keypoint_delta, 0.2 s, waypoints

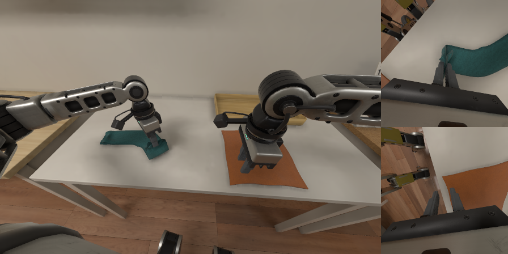R 146 312 183, 0 100 0, 7 0 100, 28. L -137 374 307, 8 99 -11, -57 14 81, 7. Base. Camera 448, 0 69 72, 100 0 0

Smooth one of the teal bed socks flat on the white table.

R500500500 L479506530516499477520490471 B500500500
